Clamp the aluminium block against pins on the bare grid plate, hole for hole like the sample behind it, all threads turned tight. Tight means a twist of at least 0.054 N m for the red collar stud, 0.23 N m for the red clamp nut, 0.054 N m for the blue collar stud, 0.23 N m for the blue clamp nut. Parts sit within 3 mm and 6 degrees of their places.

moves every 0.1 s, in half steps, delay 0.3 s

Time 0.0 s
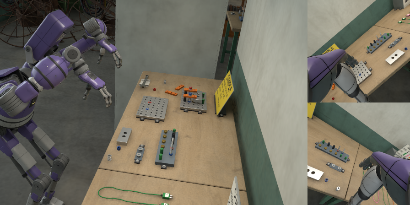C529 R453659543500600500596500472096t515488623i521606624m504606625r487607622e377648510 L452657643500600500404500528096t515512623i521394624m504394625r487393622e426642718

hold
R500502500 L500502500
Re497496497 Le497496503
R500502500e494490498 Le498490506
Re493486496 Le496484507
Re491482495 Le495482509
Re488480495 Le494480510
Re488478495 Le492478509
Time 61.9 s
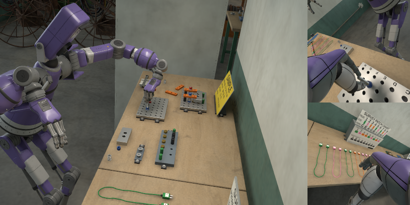C529 R428657470500600500576500435096t515488623i521606624m504606625r487607622e348651470 L511715654500600501546499589008t516469625i515437625m507455567r490459561e457650690

L499498499499404499500m500500502
L499498499499412499500m500499502
L499500499499418499500
L500500500500422500500
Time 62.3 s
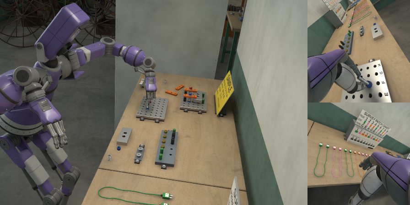C529 R428657470500600500576500435096t515488623i521606624m504606625r487607622e348651470 L510715654499600501470499595008t515469625i515436625m506457572r490460565e440653704

L500500500500420500500
L501500499500420500500
L500500500500418500500
L503500500501412499500
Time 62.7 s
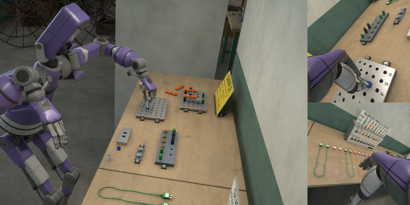C529 R428657470500600500576500435096t515488623i521606624m504606625r487607622e348651470 L510715654499600501415499553008t515469625i515436625m506456574r490460566e430655709

Re500502500 L503500500501404499500e556478473
L503500500499398499500
L501496501501394499500
L499502501501392501500e590468435
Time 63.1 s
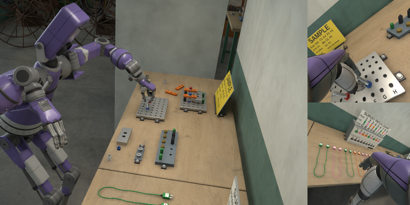C529 R428657470500600500576500435096t515488623i521606624m504606625r487607622e348651470 L510715653499600500400499491008t515469625i515436625m506456574r490460566e437653706

L501500501501392501500
L501498501501394501500
L499500499501394501500
L499500499501392501500e553500435
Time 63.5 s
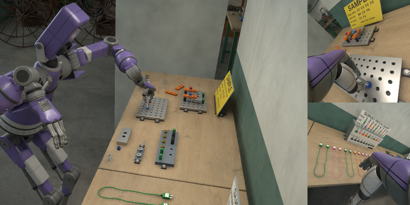C529 R428657470500600500576500435096t515488623i521606624m504606625r487607622e349651470 L510715654500600499429500429008t515469625i515436625m506456574r490460566e450649696

L501500499500394503500
L501500499499394501500e532494449
L500502500500406500500e526488456
L500498500501446499500
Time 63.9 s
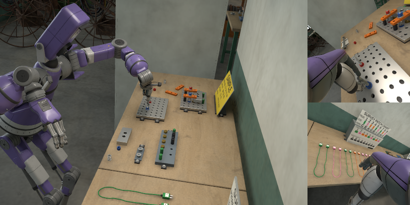C529 R428657470500600500576500435096t515488623i521606624m504606625r487607622e349651470 L510714654501600500513500401008t515469625i515436625m506456574r490460566e465648679

L500500500500482500500
hold
hold
L500498500t500496500i500502501
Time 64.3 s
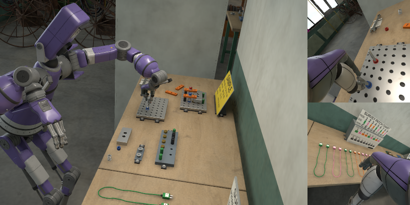C529 R428657470500600500576500435096t515488623i521606624m504606625r487607622e349651470 L510715654500600500563500422008t515469625i515436625m506456574r490460566e469646674

Lt500495500i501503501
L499498501500502500500t500495500i501505500
L499500501500512500500t500495500i501507500
L500500500500548500500t499495500i500506500
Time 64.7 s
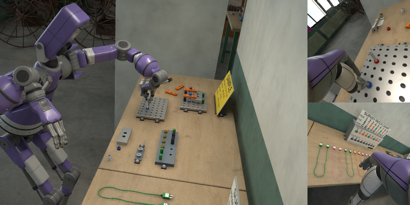C529 R428657470500600500576500435096t515488623i521606624m504606625r487607622e349651470 L510714654500600500563500422006t515468625i515437626m506456574r490460566e469646674

L500500500500586500500t499500500i500506500
L499500501500602500500t500496498i501506498e473482543
L499500501500604500500t501490496i502511495m500500498r500499498
L500500500500606500500t502483494i503515493m500500497r500500497
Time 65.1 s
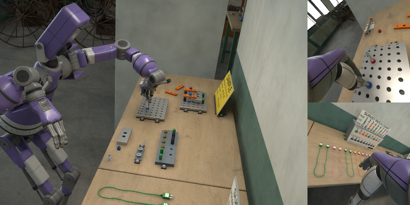C529 R428657470500600500576500435096t515488623i521606624m504606625r487607622e349651470 L510714654500600500532500405000t515464625i516442627m506456574r490460566e466645677

L500500500500604500500t501482494i503515494m500500497r500500497
L500500500500604500500m500500497r500500497
L500498500500604500500t500484494m500500497r500500497
L500498500500604500500m500500497r500500497
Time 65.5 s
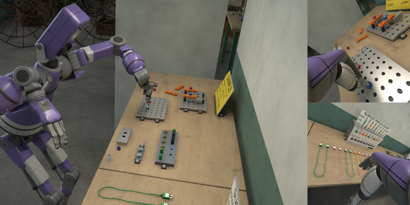C529 R428657470500600500576500435096t515488623i521606624m504606625r487607622e349651470 L510715654500600500454500411000t516463624i517444625m506456571r490460563e456645690

L501500501499606499500m500500497r500500497
L500500500499600499500
L500498500500598500500t502485495m500500497r500499497
L500500500499590501500
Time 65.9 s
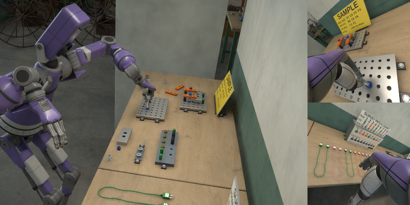C529 R428657470500600500576500435096t515488623i521606624m504606625r487607622e349651470 L510715654500600500404500472000t515462624i517443626m506456568r490460560e439652704

L500500500499582501500i501517493m500500497
L500500500500578500500m500499498r500499499
L501500501500578500500
L500500503500578500500
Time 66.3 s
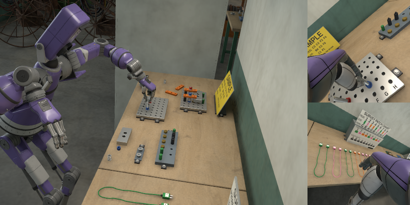C529 R428657470500600500576500435096t515488623i521606624m504606625r487607622e349651470 L510715654499600501405499532000t515462624i517443626m506456565r490459557e430656709

L499500501500584500500
L500500500500586500500
L500500500499592501500e564480464
L500498500499600501500
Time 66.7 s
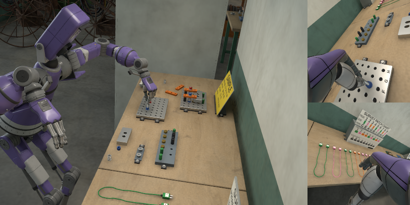C529 R428657470500600500576500435096t515488623i521606624m504606625r487607622e349651470 L510715654500600501447499584000t516462624i516443626m506455563r490458556e434654707

L500500500500606500500e584484438
L500500500500608500500
L500498500503608500500
L499500499503608500500e572494419
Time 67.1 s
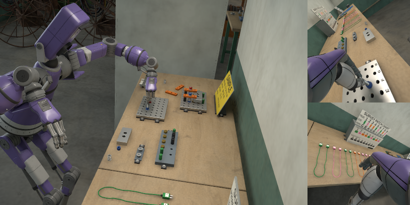C529 R428657470500600500576500435096t515488623i521606624m504606625r487607622e349651470 L510715654500600499517500599000t517462624i516443626m506455563r490458556e450651697

L499500499501610501500
L500498500503608503500
L499500501504606501500t499485494m500500499r500499500e535494443
L499500501503606500500
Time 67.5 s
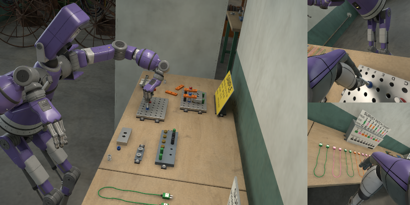C529 R428657470500600500576500435096t515488623i521606624m504606625r487607622e349651470 L510715654501600499577500564000t517462624i516443626m506455563r490458556e462650685

L500498500503598500500e514484472
L500498500503556500500
L500498500503518500500
L499498501503504500500
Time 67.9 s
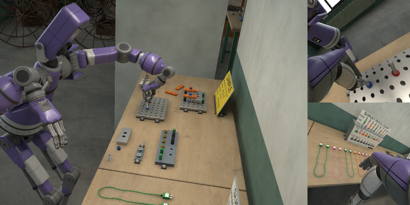C529 R428657470500600500576500435096t515488623i521606624m504606625r487607622e349651470 L510715654500600499599500489000t516462624i516443626m506455563r490457556e469650672

hold
hold
L500498500
Lt500485495i503515494
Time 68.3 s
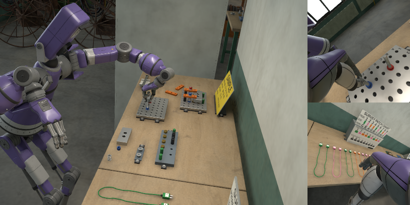C529 R428657470500600500576500435096t515488623i521606624m504606625r487607622e348651470 L510715654500600500596500473000t516463624i516444626m506455563r490457556e470648671

L500498500500498500500t500493498i501508498
L500498500500496500500t500501500i499500500
L500500500500468500500i500499500
L500500500500428500500t500501500i500499500
L500500500500402500500t500502500i500498500e482508529
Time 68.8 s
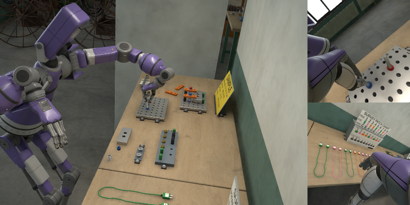C529 R428657470500600500576500435096t515488623i521606624m504606625r487607622e348651470 L510715654500600500597500474000t516463625i516443626m506455562r490457556e470648671

L499500501500396500500t500503499i499497499
L499500501500394500500t500505499i499495499m500500502r500502504
L499500501499394499500t500504500m500501507r500503506e452500572
L501500501499392499500m500501505r500502507
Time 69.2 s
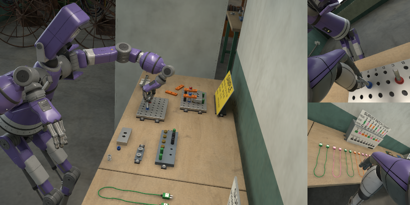C529 R428657470500600500576500435096t515488623i521606624m504606625r487607622e348651470 L510715654500600500596500530002t515466625i516441626m506455562r490457556e469650674

L500498500500394500500m500501507r500501505
L500498500500396500500m500500505r500500504
L499500501499394499500m500500505
L497500500500400497500
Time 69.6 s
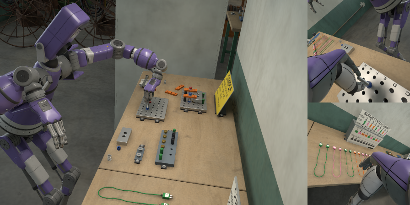C529 R428657470500600500576500435096t515488623i521606624m504606625r487607622e349651470 L510715654500600501545499589009t515470624i515436625m507456568r490460563e458650689

L497500500500404497500
L499500499499408499500
L500500497499414499500
L500500497499420499500
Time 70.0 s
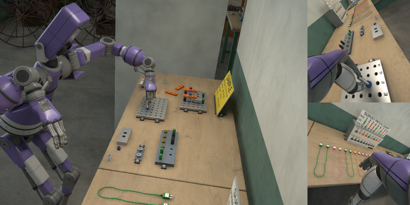C529 R428657470500600500576500435096t515488623i521606624m504606625r487607622e349651470 L510715654500600501461499592009t515470624i515436625m507456574r490460566e437653705

L499500499500420500500
L500500500500422500500
L501500501500422500500
L501498501500414500500
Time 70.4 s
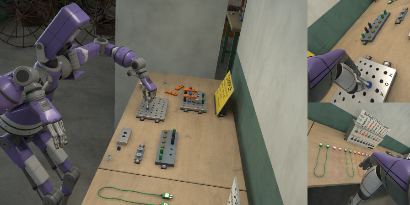C529 R428657470500600500576500435096t515488623i521606624m504606625r487607622e349651470 L510715654499600501418499557009t515470624i515436625m507456574r490460566e430655709

L503498500501406499500
L503500500501400499500e567480466
L503500500501396499500
L503500500501392499500e590476438
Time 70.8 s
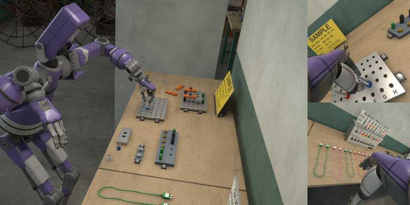C529 R428657470500600500576500435096t515488623i521606624m504606625r487607622e349651470 L510715654499600500400499498009t515470624i515436625m507456574r490460566e432655708

L500502500501392501500
L500498500501394501500e578478427
L499500499501394501500
L500500500501394501500
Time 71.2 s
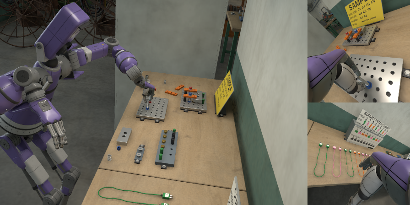C529 R428657470500600500576500435096t515488623i521606624m504606625r487607622e348651470 L510715654501600500431500428009t515470624i515436625m507456574r490460566e448651698

L500502500500392503500e546500439
L500500500500394503500e536486444
L499498499500394500500e530478449
L499498499500426500500
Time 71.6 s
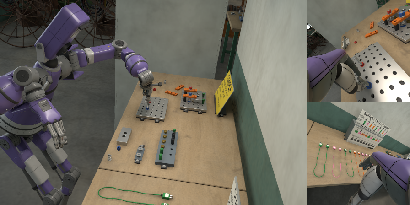C529 R428657470500600500576500435096t515488623i521606624m504606625r487607622e349651470 L510715654500600500503500400009t515470624i515436625m507456574r490460566e462649684

L500500500500472500500e508492485
L501502501
hold
L500500500t500499500
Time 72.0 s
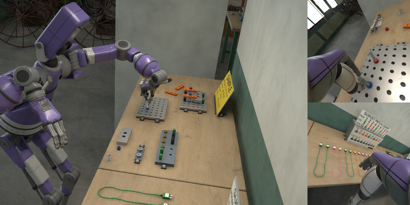C529 R428657470500600500576500435096t515488623i521606624m504606625r487607622e348650470 L510715654500600500562500422009t515470624i515436625m507456574r490460566e468646674

Lt500495500i501504500
hold
L499500501t500495500i501504500
L499500501500504500500t500496500i500504500
L500500500500536500500t500496500i500504500
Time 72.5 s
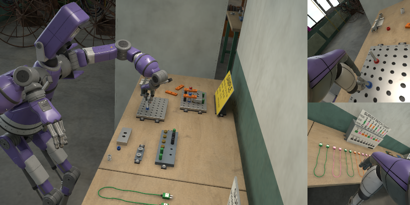C529 R428657470500600500576500435096t515488623i521606624m504606625r487607622e348650470 L510715654500600500563500422007t515469624i515437625m507456574r490460566e469645673

L500500500500578500500t500501500i500504500
L499500501500600500500t500498499i500501499
L500500500500604500500t500492497i501506497m500500499r500500499e469488547
L500500500500606500500t501485495i502511496m500500497r500500497
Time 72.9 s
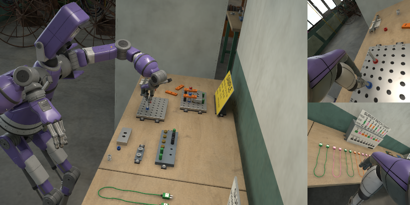C529 R428657470500600500576500435096t515488623i521606624m504606625r487607622e348650470 L510715654500600500546500411000t516464625i516442626m507456574r490460566e467644676

L500500500500606500500t500483494i502514495
L500500500500604500500m500500497r500500497
L499500501500606500500m500500497r500500497e424536577
L499500501499606499500m500500497
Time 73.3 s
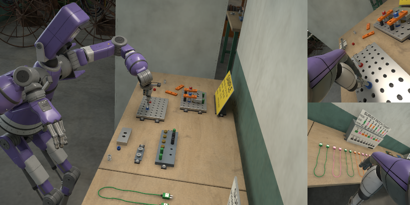C529 R428657470500600500576500435096t515488623i521606624m504606625r487607622e348651470 L510715654500600500468500405000t516463624i516444625m507456572r490460564e458644688

L499500501497602500500m500500497r500500497
L500500503499600501500
L500500503500598500500t500486495m500500497r500499497
L500500503497592500500
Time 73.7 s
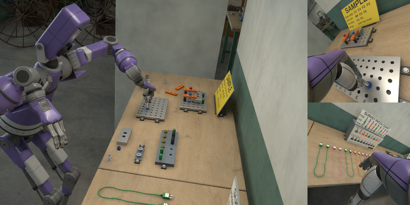C529 R428657470500600500576500435096t515488623i521606624m504606625r487607622e349651470 L510715653500600500410500457000t516462624i516443625m507456568r490460561e441652703

L500500503497586500500m500500497r500499498
L500500503499580501500
L502500504499578501500
L502500504499578501500m500499499r500499499
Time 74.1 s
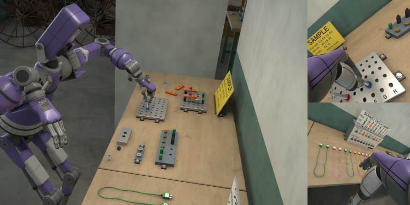C529 R428657470500600500576500435096t515488623i521606624m504606625r487607622e349651470 L510715653500600501402499520000t516462624i516443625m507456565r490459557e431656708

L502500504499578501500
L503500503499584501500
L501500501499588501500
L501500501497596503500
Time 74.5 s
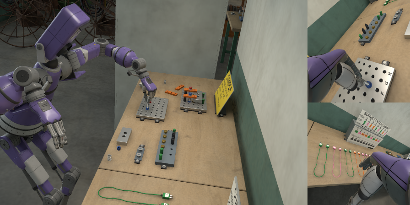C529 R428657470500600500576500435096t515488623i521606624m504606625r487607622e349651470 L510715654500600502437499578000t516462624i516443625m507455563r490458556e434655707

L501500501497602503500e584482441
L503500500499606501500
L503500500501606501500
L501500499501606501500
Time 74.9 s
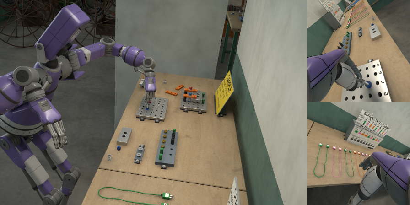C529 R428657470500600500576500435096t515488623i521606624m504606625r487607622e349651470 L510715654501600501491499600000t516462624i516443625m507455563r490457556e444653702

L501500499500608503500e566496417
L501500499500606503500
L501500499501604501500e539486435
L500500497501606501500
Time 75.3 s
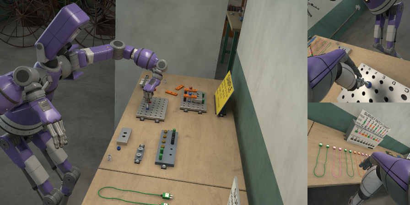C529 R428657470500600500576500435096t515488623i521606624m504606625r487607622e349651470 L510715654501600500574499567000t515462624i516443625m507455563r490457556e464651682

L500500497501604501500
L500500497501570501500
hold
L499500499500504500500
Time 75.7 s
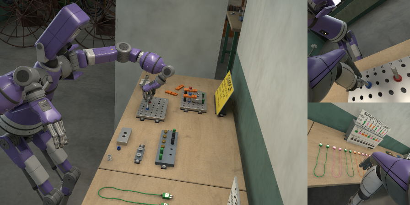C529 R428657470500600500576500435096t515488623i521606624m504606625r487607622e349651470 L510715654500600500600500495000t516462624i516444625m507455563r490457556e470649671

hold
Lt500487496i502512496
Lt500495498i501505498
L499500499500494500500t500500499i500499500
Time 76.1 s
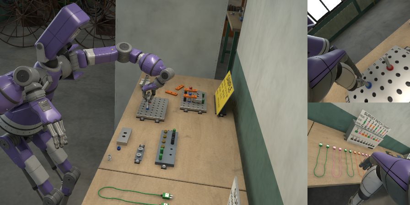C529 R428657470500600500576500435096t515488623i521606624m504606625r487607622e349651470 L510715654500600500596500473000t516463624i516444625m507455563r490457556e470648671

L500500497500460500500t500501500e497502503
L501500499501420499500t500501500i500498500
L500500500500398500500t500501500i500498500
L499500501500392500500t500503500i499496500e473506548
L500500503500396500500
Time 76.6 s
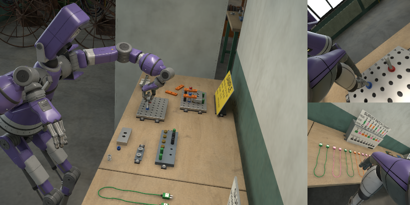C529 R428657470500600500576500435096t515488623i521606624m504606625r487607622e349651470 L510715654500600500599500485001t516465624i516443625m507455563r490457556e470649671

L501498501499394499500t500503500m500501503r500501503
L500500500499394499500m500502504r500501505e435500579
L499500501499392499500i500499500m499501507r500501505
L499500501499394499500r500501506
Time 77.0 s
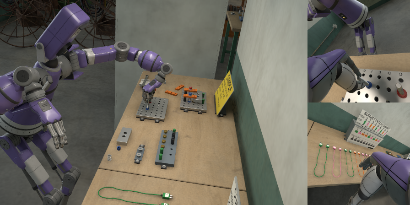C529 R428657470500600500576500435096t515488623i521606624m504606625r487607622e349651470 L510715654500600501574499567006t516468624i515438625m507455563r490457556e462651685

L499498501499394499500t499501500m500500503r500501505
L500498500499400499500m500500502r500501504
L500500500501404499500m500500502
L499500499501410499500m500500502
